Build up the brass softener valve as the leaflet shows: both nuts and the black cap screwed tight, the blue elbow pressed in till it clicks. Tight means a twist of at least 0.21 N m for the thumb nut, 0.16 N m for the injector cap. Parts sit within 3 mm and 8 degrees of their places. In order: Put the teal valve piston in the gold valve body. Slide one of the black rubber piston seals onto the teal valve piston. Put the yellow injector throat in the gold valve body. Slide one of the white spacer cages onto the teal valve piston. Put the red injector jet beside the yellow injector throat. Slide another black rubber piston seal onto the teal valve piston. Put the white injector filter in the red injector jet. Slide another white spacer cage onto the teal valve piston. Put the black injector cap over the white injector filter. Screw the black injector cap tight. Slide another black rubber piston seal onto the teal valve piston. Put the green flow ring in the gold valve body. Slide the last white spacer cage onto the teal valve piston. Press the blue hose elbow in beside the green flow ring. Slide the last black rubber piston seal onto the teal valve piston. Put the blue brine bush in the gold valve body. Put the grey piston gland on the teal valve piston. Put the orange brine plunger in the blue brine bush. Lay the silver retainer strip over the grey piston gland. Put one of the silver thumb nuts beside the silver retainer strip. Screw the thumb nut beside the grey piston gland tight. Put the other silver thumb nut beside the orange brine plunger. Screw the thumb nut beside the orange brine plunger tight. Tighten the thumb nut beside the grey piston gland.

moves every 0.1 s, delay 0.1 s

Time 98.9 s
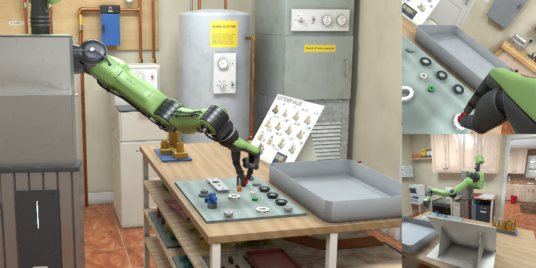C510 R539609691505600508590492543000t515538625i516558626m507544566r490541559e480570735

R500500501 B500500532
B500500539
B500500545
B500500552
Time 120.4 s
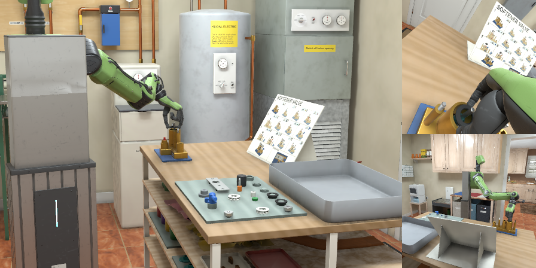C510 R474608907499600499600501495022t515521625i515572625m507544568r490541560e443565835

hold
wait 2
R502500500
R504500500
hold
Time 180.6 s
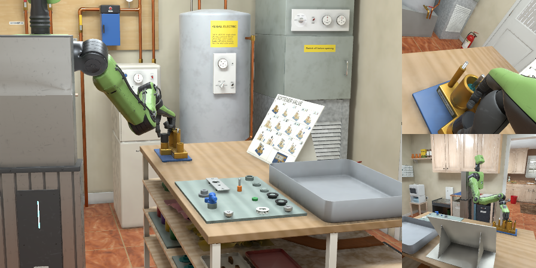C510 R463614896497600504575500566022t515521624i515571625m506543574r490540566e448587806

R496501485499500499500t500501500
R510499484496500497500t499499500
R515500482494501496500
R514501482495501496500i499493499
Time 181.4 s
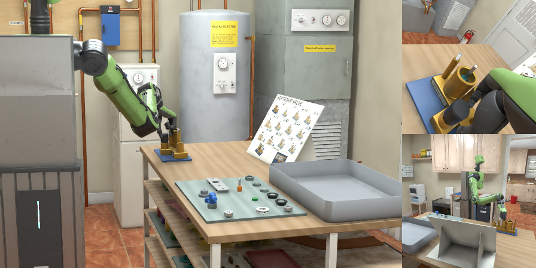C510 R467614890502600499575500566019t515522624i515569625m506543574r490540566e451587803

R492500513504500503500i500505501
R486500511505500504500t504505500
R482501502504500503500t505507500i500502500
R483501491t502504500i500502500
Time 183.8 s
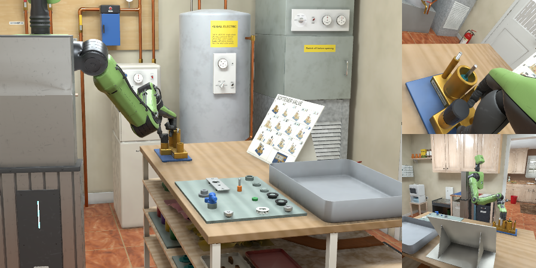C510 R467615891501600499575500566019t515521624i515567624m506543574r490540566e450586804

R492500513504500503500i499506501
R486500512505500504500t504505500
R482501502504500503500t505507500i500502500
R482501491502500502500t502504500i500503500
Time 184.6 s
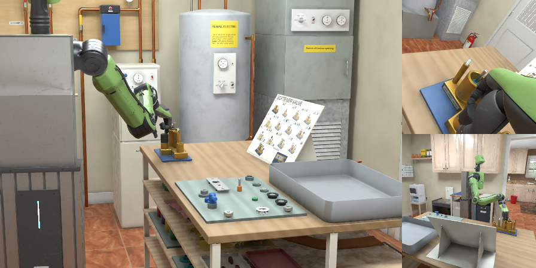C510 R463615891499600501575499567024t515522624i515579626m506544574r490540566e450588802

R512500496497501498500i500491499
R510499515500500500500i501492499
R505500520502500501500i500498500
R499501515502500502500i500504501
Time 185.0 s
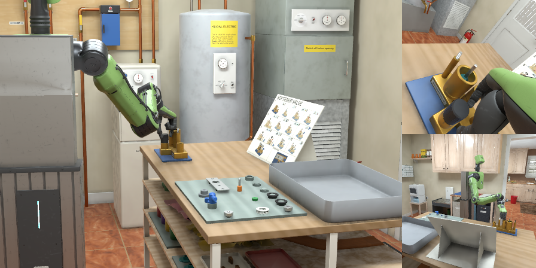C510 R467615891501600498575500566019t515521624i516567624m506543574r490540566e451586804

R492500513503500503500i499506501
R488500512504500503500t504505500
R494500501502500501500t505506500
R502501490498500498500t503505500
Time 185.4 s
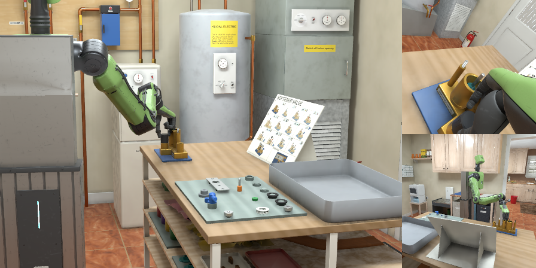C510 R464615895498600502575500566023t514519624i515570625m506544574r490540566e448586806

R505501489t500501500
hold
R501499498
R500500500t499500500
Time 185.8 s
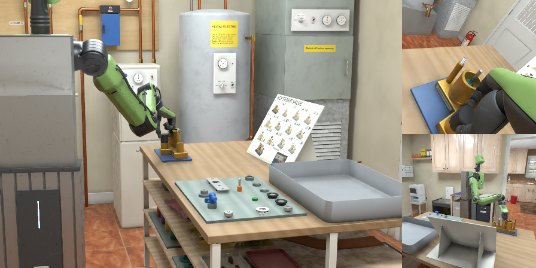C510 R465615892500600501575500566021t516522625i515573626m506544574r490540566e450587804

R499501501
R496500505501500501500
R491499507503500502500
R486499503504500503500
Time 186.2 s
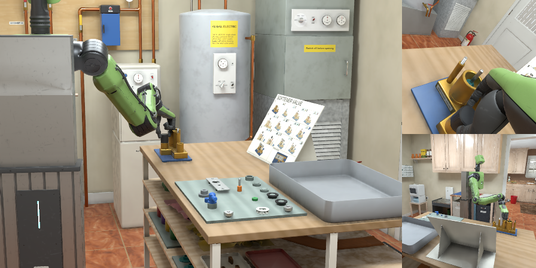C510 R464615893499600501575500566021t515522625i515573626m506544574r490540566e449587805

R485500496
R497500490499500499500
R510500487496500497500i500499500
R515501483494500496500i500496499
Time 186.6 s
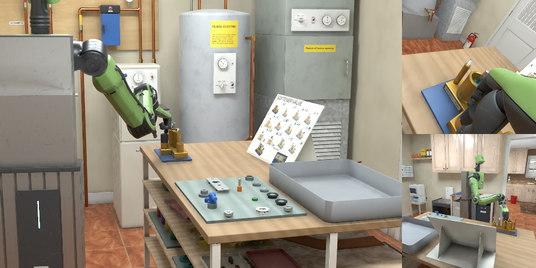C510 R460615893497600504575499566023t515522625i515576626m506544574r490540566e448588803

R513501482495500496500i500492499
R511500496i500490499
R510499515500500500500i500492499
R505499520501500501500i500499500
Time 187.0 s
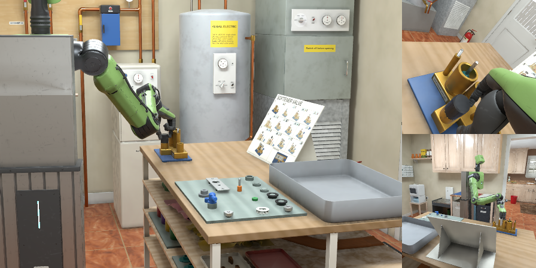C510 R466615888502600498575500566021t515522625i515572625m506544574r490540566e452588801

R499501515502500502500i500504501
R492500513504500503500i499507501
R486499512505500504500i499503500
R482499503504500503500t506507499
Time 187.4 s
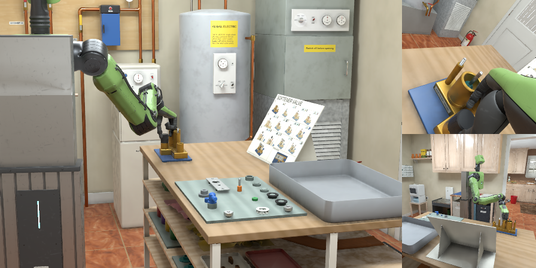C510 R465615895498600502575500566024t512517625i515570625m506544574r490540566e448586806

R482501491502500502500t503504499i500503500
R496501485499500499500t500501500i500501500
R510500484496500497500t499499500
R516501482494501496500i500497500
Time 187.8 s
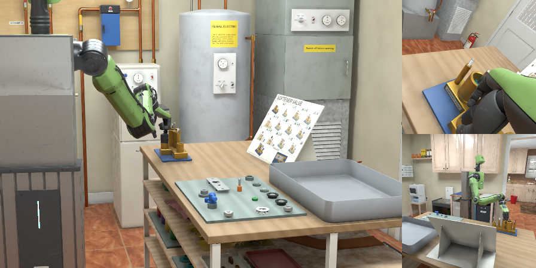C510 R460615893497600504575499567021t516523624i515575626m506544574r490540566e448588803

R515501481494501496500
R513500496i499490499
R510499514500500500500i500492499
R505499520502500501500i500498500
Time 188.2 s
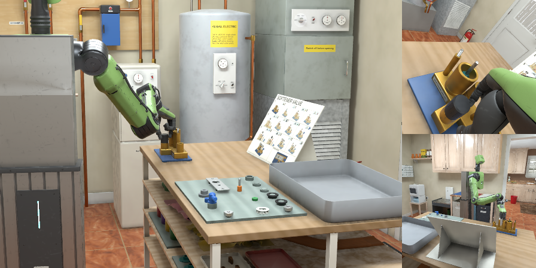C510 R467615889502600498575500566020t515522624i515571625m506543574r490540566e451587803

R499500515502500502500i500504500
R492500513504500503500i499507501
R488500512505500504500i499503500
R494500501502500501500t505507500
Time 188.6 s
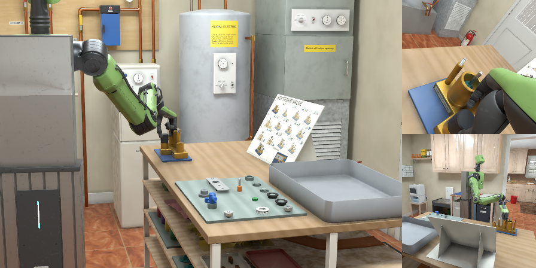C510 R465615895498600502575500566024t513517624i515569625m506543574r490540566e448586806

R502501490498500498500i500504500
R504501489497500498500t500501500i500502500
R503499495
Ri500499500
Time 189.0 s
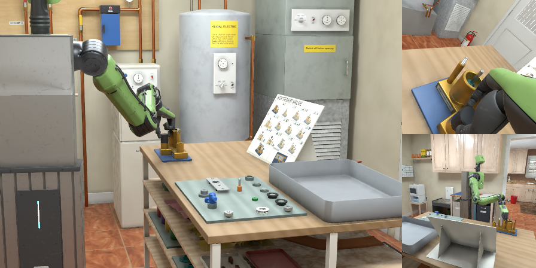C510 R465615892500600500575500566021t516522624i515573625m506544574r490540566e450587804

R500500500
R500500500499498499500t499497500i500502500
R499500500495488495500t500497500
R498500501491478490500
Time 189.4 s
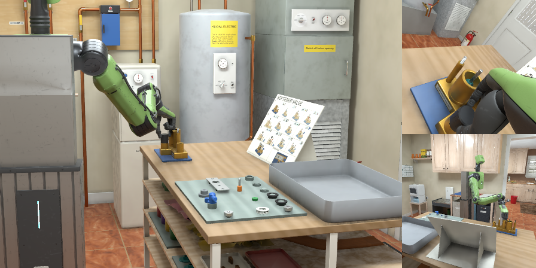C510 R465615892501600499573500568023t515520624i515574625m506544574r490540566e450587804

R497500502490473487500
R496500502492472486500
R496501500493472485500
R496501499494474485500
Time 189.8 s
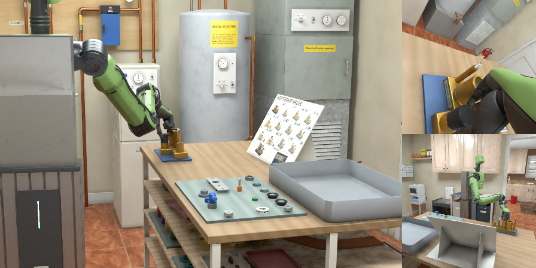C510 R465615892523597490541499591025t515519624i515575625m506544574r490540566e449588803

R497500500497483491500
Rt500505500i500496500
hold
R500501500500500500500t500505500i500496500
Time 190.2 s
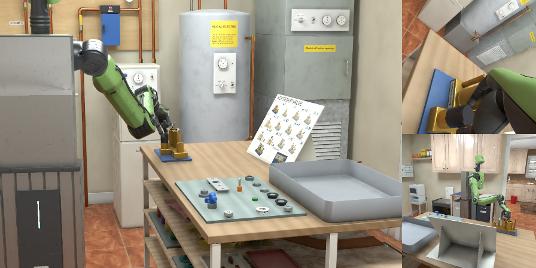C510 R465615892535593492522500598022t515521624i515573625m506543574r490540566e449589802

Rt500504500i500496500
Rt500499500i500496500
Ri500496500
Rt500506499i501494499
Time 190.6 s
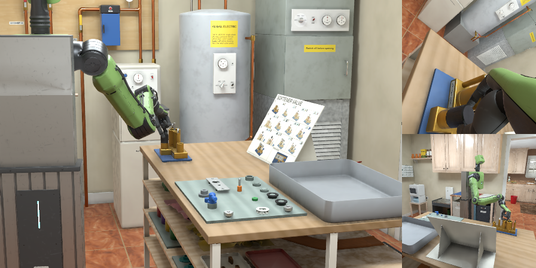C510 R465615892536593492522500598019t515523624i515570625m506543574r490540566e449589802

Rt502521495i503481495m500500497r500500498
Rt503533488i505470488r500500497
Rt503536486i505467485m500500497
R500500500500501501500i505466485m500500497r500500497
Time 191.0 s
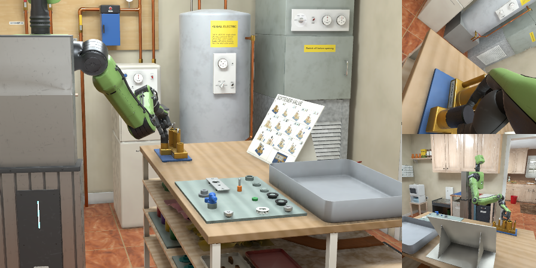C510 R465615892535593492522500598015t516525624i515568625m507544572r490540564e449589802

R500499500501507504500i506466485m500500497r500500497
R501499501502514508500m500500497
R501499501503517510500t504535486m500500497r500500497
R502499500504518510500
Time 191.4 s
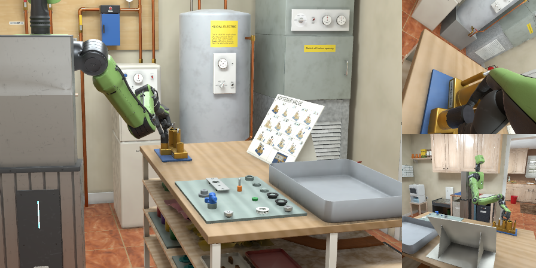C510 R465615893527596490535500594015t512525624i515567625m507544568r490540560e448588804

R503499499505518509500t509536485m500500497r500501497
R503499499505518509500
R501499499506518509500
R501499499507518509500t511536486i506468486m500501498r500501499
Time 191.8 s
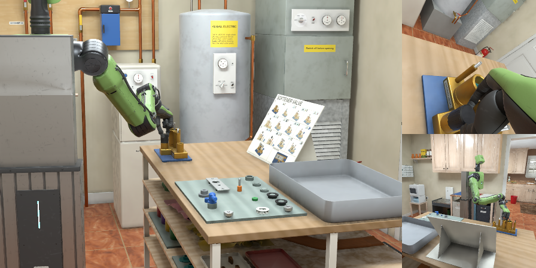C510 R465615892513599492555500583014t510526624i515566625m507544565r490541557e449587804

R501499499507518508500
R501499499507517508500t515535486r500501499
R500499499505511505500
Rt518535486
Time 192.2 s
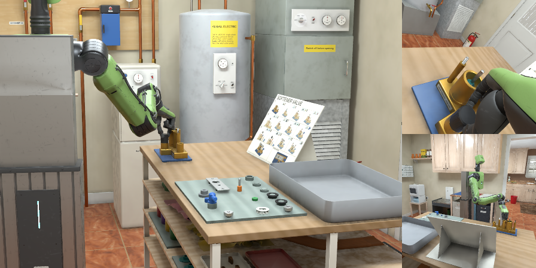C510 R465615892499600502576500565014t507527623i516566625m507545563r490542556e450587803

hold
hold
Rt510519495i502483494
Rt499500500i500499500
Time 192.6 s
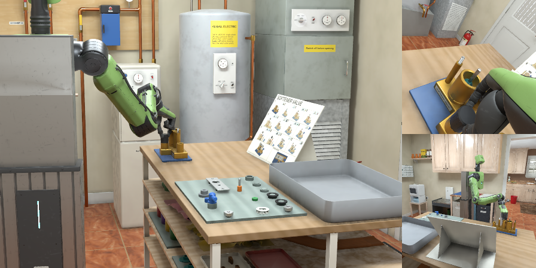C510 R465615892498600503577500564014t507527623i516566625m507545563r490543556e450587803

Rt500499500i500501500
Rt501497500i500502500
Rt502497500i500503500
R501500499t504491500i500507500m500499503r500499502
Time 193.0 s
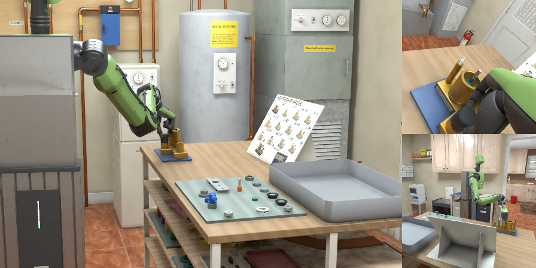C510 R465615892498600503577500564019t506523623i516570625m507545563r490543556e450587803

Rt506493500i499508500m500500506r500499505
Rt506496501i499504500m500500506r500498506
R500500500t505500501i499500500m500500506r500498506
Rm500499505r500499505
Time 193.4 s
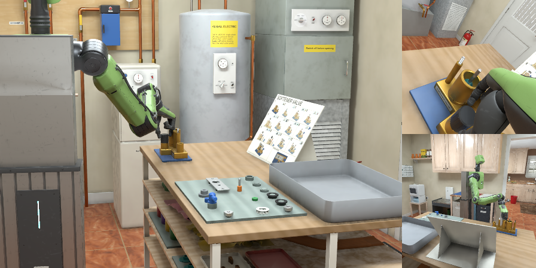C510 R465615892499600502577500564028t513517624i515576625m507544570r490540562e450587803

R500500500497494497500t502501500m500499504
R499500501492482492500t501501500
R497500502489473487500r500500501
R496500502489470486500
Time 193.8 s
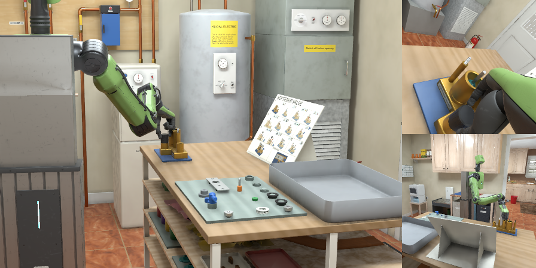C510 R465615892507600495565499576026t515518624i515575625m507543574r490540565e450587804

R496500501491471485500
R496500500494471484500
R497501499496477487500
R498500499498488493500
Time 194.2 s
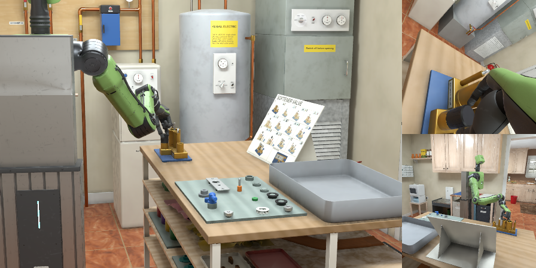C510 R465615892534594492524499597026t515518624i515575625m507543574r490540566e449589802

R499500500t500505500i500496500
hold
Rt500505500i500495500
Rt500504500i500496500
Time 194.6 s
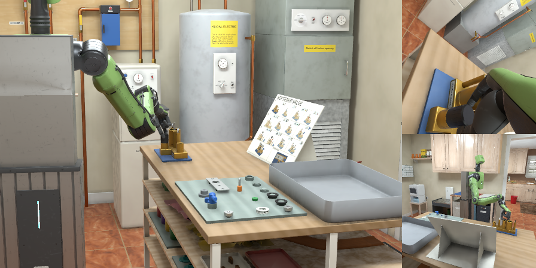C510 R465615892536593493521499598019t515523624i515571625m507543574r490540566e449589801

Rt500504500i500496500
Rt500499500i500498500
Rt501512497i501488497m500500499r500500499
Rt502523493i503477493m500500497r500500497
Rt504532488i505470488
Rt504532488i505470488m500500497r500500497
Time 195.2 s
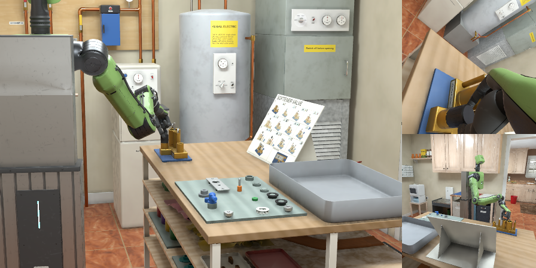C510 R465615892536593493522499598015t515526624i515567625m507543571r490540563e449589801

R500499500500504503500t504533488i506469487m500500497r500500497
R499499501502511507500t504534486i505467485m500500497
R499499502503516509500t504535486i505466485m500500497r500500497
R501498501504518510500t507535486m500500497
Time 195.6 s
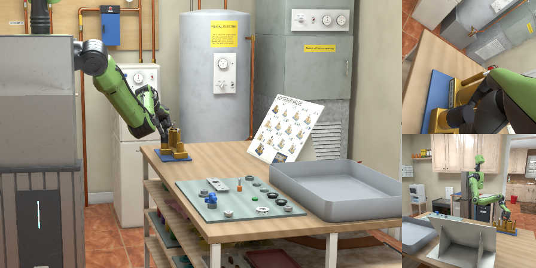C510 R465615892527596491535499594014t511526624i515567625m507543568r490540560e448588803

R501498500504518510500m500500497r500501497
R501499500505518509500t511536485m500500497
R502499499505518509500
R502498498506519509500t516536485i506468486m500501498r500501499
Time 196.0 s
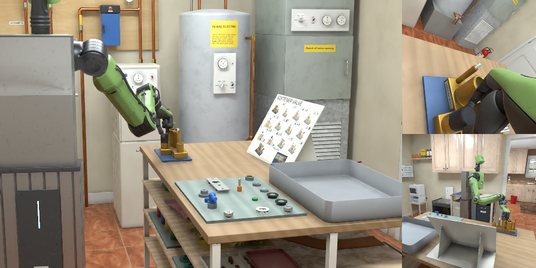C510 R465615893511599493557499582013t506526623i515566625m507543564r490541557e449587804

R502499498507519509500
R503499497507519508500
R503499497506515506500t518536485m500501500r500501499
R502499498503508503500
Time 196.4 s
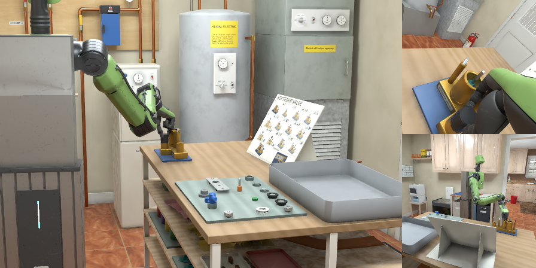C510 R465615893499600502576499565014t506526623i516566625m507544563r490542557e450587803

Rt519536485
hold
Ri506469487
R498499502t509519495i503483495
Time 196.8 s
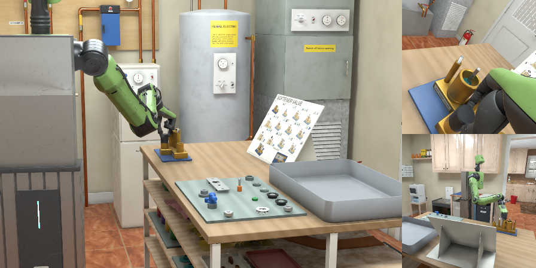C510 R466615892499600502577500564014t510527624i515566625m507545563r490543556e450587803

Rt499500500i500499500
Rt500498500i500501500
Rt501497500i500502500
R499500501t502497500i500503500
